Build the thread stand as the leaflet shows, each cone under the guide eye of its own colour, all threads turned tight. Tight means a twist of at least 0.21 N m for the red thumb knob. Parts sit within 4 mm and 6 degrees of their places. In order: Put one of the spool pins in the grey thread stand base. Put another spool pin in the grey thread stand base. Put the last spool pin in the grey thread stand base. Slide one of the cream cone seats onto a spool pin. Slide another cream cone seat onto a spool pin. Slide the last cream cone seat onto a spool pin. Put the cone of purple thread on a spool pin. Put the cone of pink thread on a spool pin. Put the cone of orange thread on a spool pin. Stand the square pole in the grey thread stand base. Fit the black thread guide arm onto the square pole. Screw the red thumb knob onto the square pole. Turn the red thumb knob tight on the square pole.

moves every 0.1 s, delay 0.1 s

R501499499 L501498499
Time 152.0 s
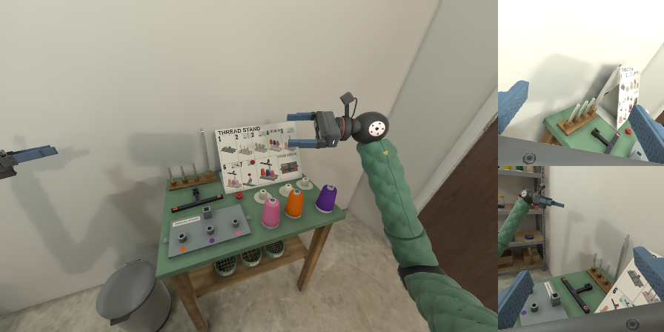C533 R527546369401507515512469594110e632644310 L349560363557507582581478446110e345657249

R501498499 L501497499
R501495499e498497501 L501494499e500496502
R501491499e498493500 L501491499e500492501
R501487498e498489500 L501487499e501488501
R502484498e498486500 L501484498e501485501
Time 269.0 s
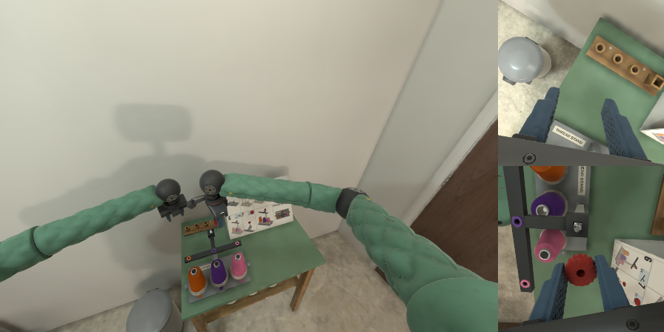C533 R465646363500600500440500580031e590609353 L411660383483596523580500560047e327608286

R484478491500484500500e482478512
R488485491499486500500e486476511
R492492495500491500500e491478509
R497504497500495500500
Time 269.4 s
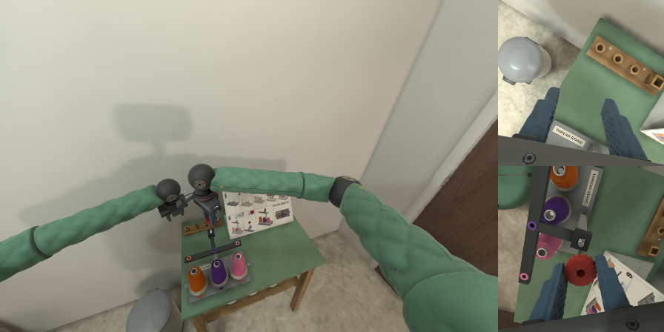C533 R459639360500600500424500565031e584600358 L412660383483596523580500560047e327608286

R500511498500494500500
R501510498500477501500
R501503499500460501500
R501498499500467500500
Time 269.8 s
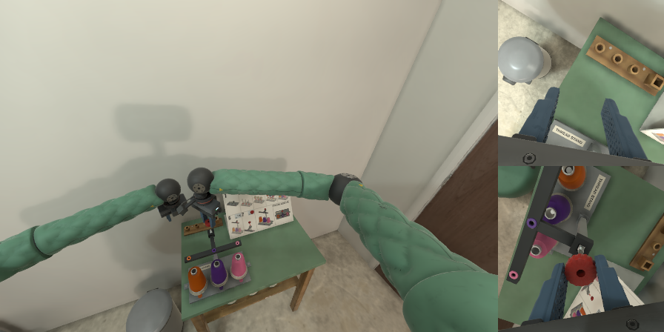C533 R458643359500600500411500546031e584598359 L412660383483596523580500560047e327608286

R501498499500486500500
hold
hold
R501505499
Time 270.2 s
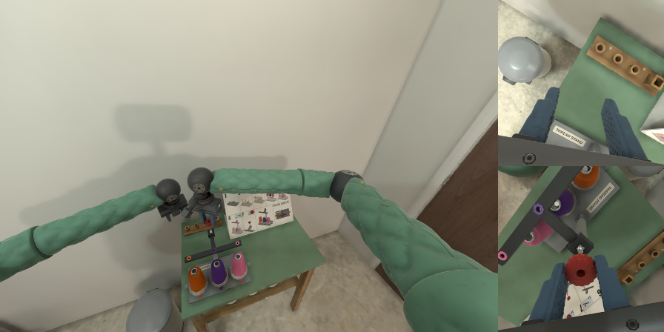C533 R458643359500600500404500527031e584595360 L412660383483596523580500560047e327608286

R501511499
R502515498500500499500
R502515498
R501514498
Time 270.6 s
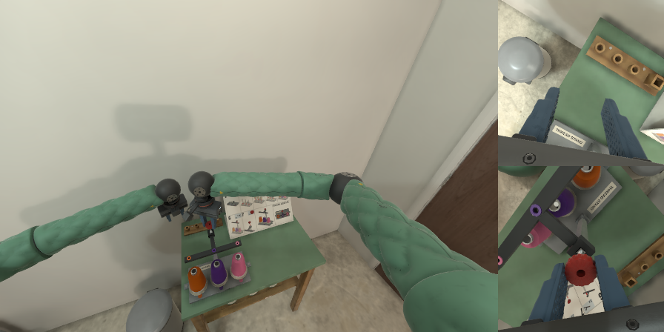C533 R458648359501600500404501527031e584597359 L412660383483596523580500560047e327608286

R501511499
R501509499
R501508499500503500500
R501505499500521500500
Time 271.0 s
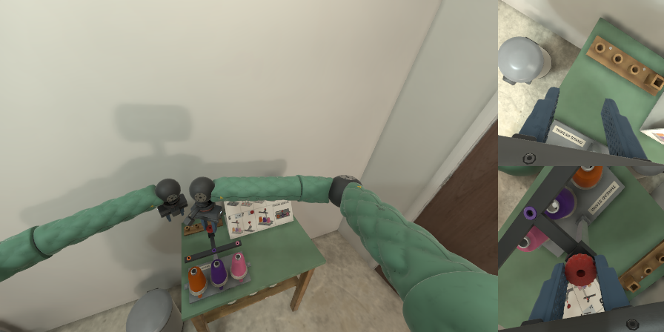C533 R458653359501600500404501527031e584599358 L412660383483596523580500560047e327608286

R501502499500541500500
R502502499501551500500e496524492
R502502499501554500500
R501502499500554500500
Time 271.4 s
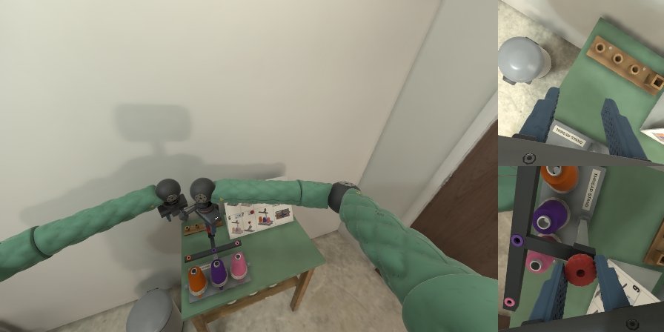C533 R458654360500600500432500573031e584605357 L412660383483596523580500560047e327609286

R501502498500555500500
R501501498500554499500
R501501498500555499500
R501501499500554500500e492527489
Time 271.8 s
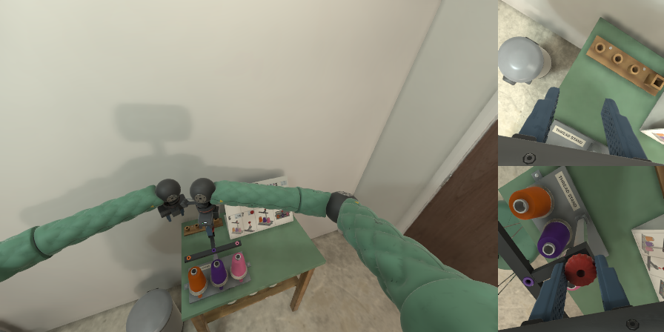C533 R458654359500600500502500600031e583614353 L412661383483596523580500560047e327608286

R501501499500554500500
R502501498500554500500
R502501498501554499500
R502501498501553499500e489528486
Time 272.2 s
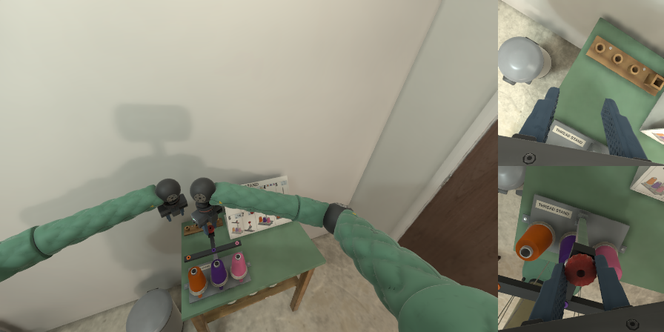C533 R458654359500600499571500570031e581624349 L412660383483596523580500560047e327608286

R501501499500553500500
R501501499500555500500
R501501499501553499500
R501501499501552499500
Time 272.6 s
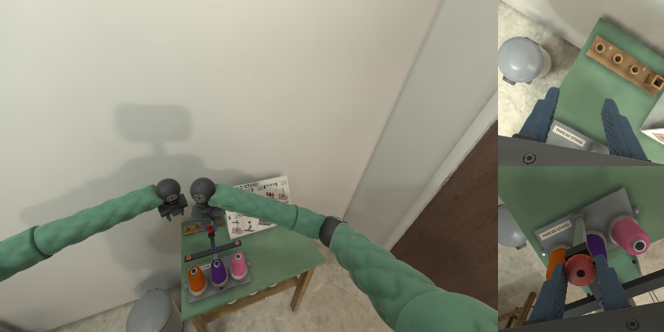C533 R458653360500600499600500503031e577635343 L412660383483596523580500560047e327608286

R501501498500552499500e487521486
R502501499500552500500e491513491
R502501499500551500500e497502499
R502501499500552499500e495503498
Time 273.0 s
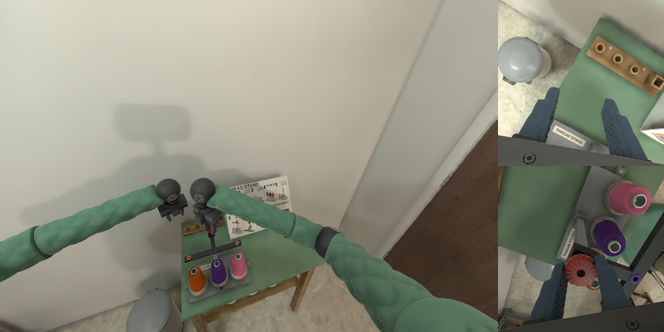C533 R458654360500600500577500436031e574643337 L412660383483596523580500560047e327608286

R502501499500553499500e491510493
R501501498500537499500
hold
R501501498500504500500
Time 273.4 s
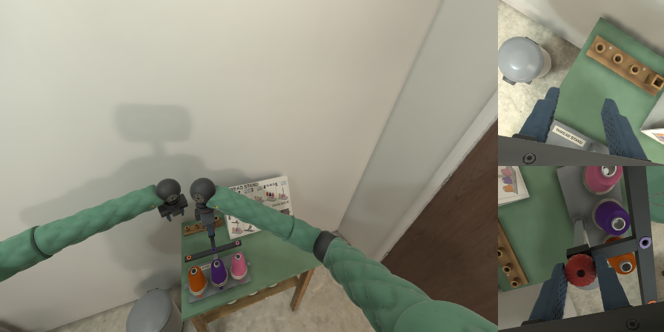C533 R458654360500600500527500404031e572646335 L412660383483596523580500560047e327608286

hold
hold
R502501499500500500512
hold
hold
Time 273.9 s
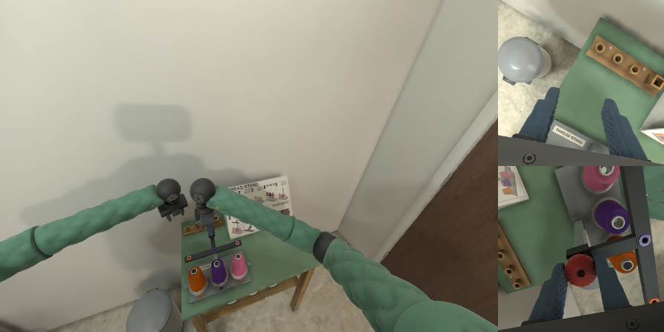C533 R458654360500600500526500403031e572647335 L412660383483596523580500560047e327608286

R501499499
R501498499500498500500
R501498499500482500500
R501498499500460500500
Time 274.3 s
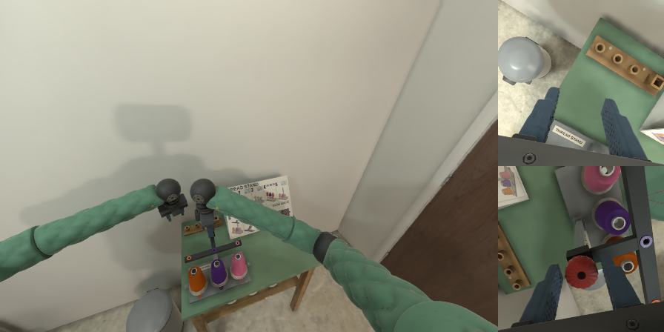C533 R458654359500600500526500404043e572647334 L412660383483596523580500560047e327608286

R501498499500447500500
R501498499499443500500
R501498499499443500500
R501498499499443500500
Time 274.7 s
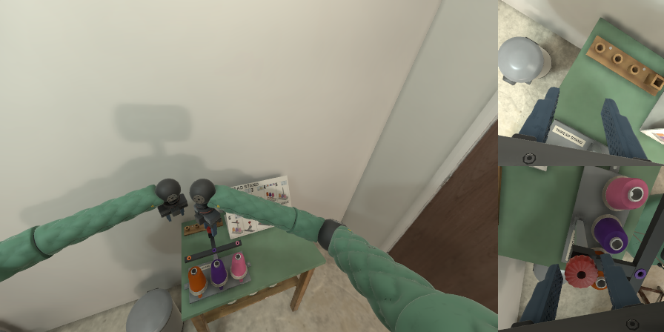C533 R458654359501600500580499440043e577636342 L412660383483596523580500560047e327608286

R501498499499443501500
R501498499499443501500
R501498499500444501500
R502499499500443500500
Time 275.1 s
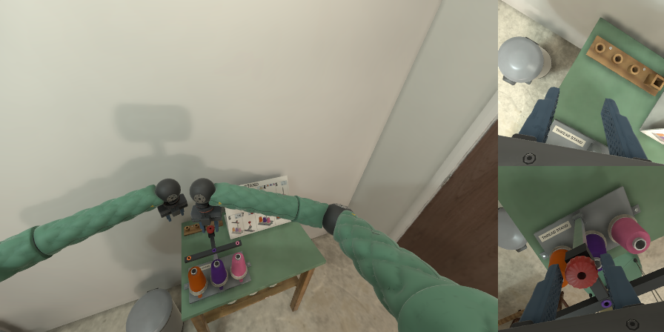C533 R458654359501600499598500518043e581623349 L412660383483596523580500560047e327608286

R502499499500442500500
R501498499499443500500e501480509
R501498499499443501500
R501498498499442501500
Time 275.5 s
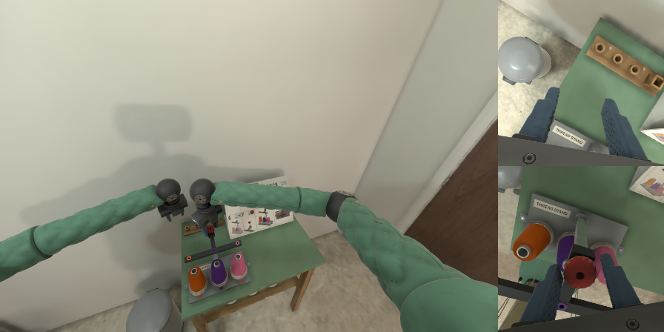C533 R458654359501600500554500584043e583613354 L412660383483596523580500560047e327608286

R501498499500443500500
R501498499500444500500
R501499499499443500500
R501498499499443500500
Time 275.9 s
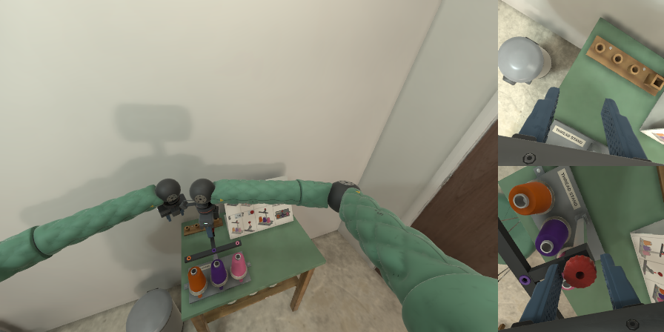C533 R458654359501600500475500597043e584603357 L412660383483596523580500560047e327608286

R501498499499443501500
R501499498499444501500
R501498499500443500500
R501498499500443500500
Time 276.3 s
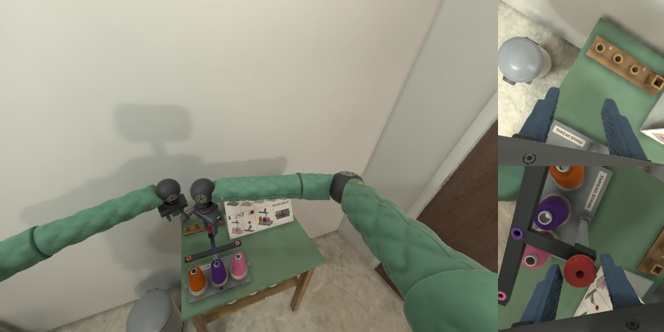C533 R458654359500600499413501548043e584595359 L412660383483596523580500560047e327608286

R501498499500442500500
R501499498499443500500
R501498498499444500500
R501498499499442500500
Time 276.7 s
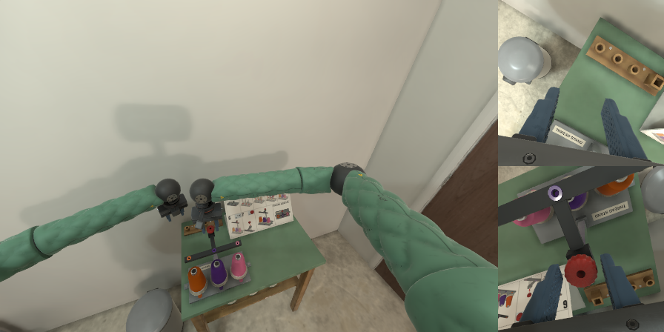C533 R458654359501600500405501470043e583588361 L412660383483596523580500560047e327608286

R501498499500442501500
R501499499500444501500
R501498499500462500500
R501499499500483500500
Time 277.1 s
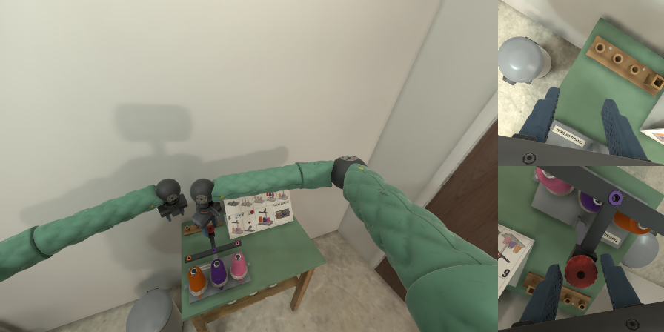C533 R458654359500600500457500410043e583581363 L412660383483596523580500560047e327608286

R501499499
R501498499500500500460
R501498499500500500460
R501499499500500500460
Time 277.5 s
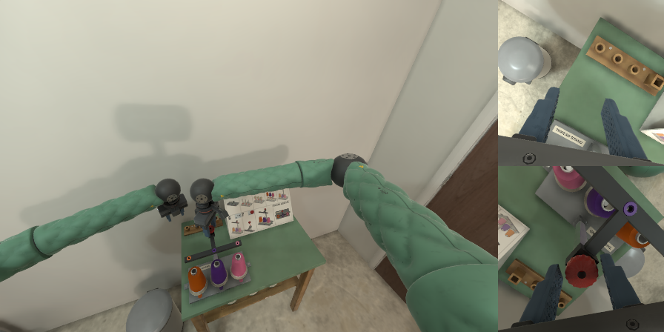C533 R458654359500600500471500404043e583580363 L412660383483596523580500560047e327608286

R501499499500500500490
R501499499500501500490
R501499499500500500490
R501499499500500500500
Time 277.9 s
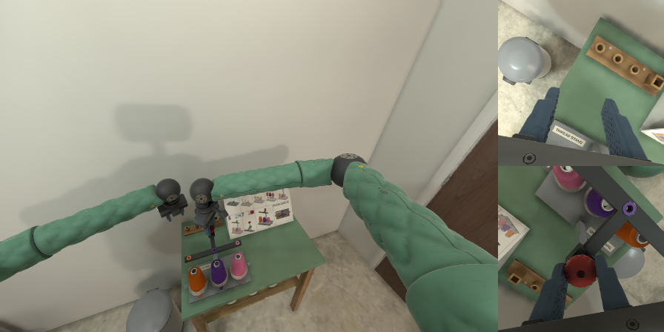C533 R458654359501600499471500404030e583580363 L412660383483596523580500560047e327608286

hold
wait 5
R502499498
hold
hold
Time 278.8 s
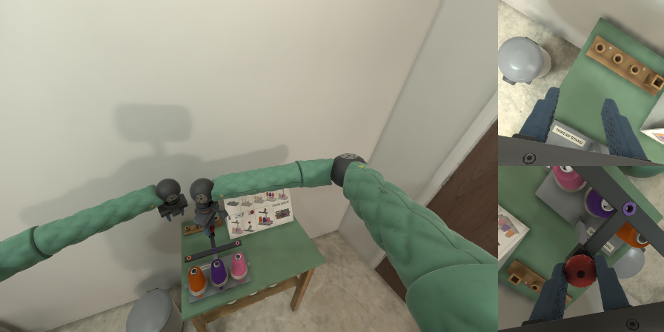C533 R458654359500600500471500404030e583580363 L412660383483596523580500560047e327608286

hold
R501500498500523500500
R501500498500545500500e498518497
R501500499500557500500
